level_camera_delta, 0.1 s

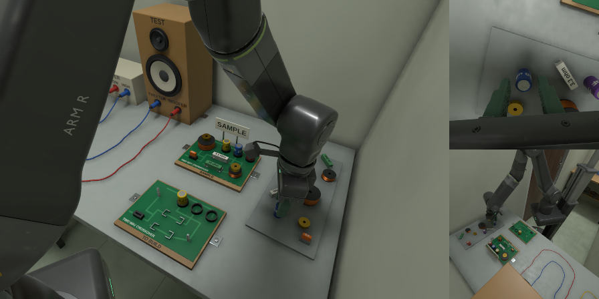R 152 460 342, -1 100 0, 13 0 99, 36. Base. Camera 1310, 3 66 75, 100 -5 0

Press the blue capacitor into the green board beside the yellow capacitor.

R500515500500500499500 B500500500
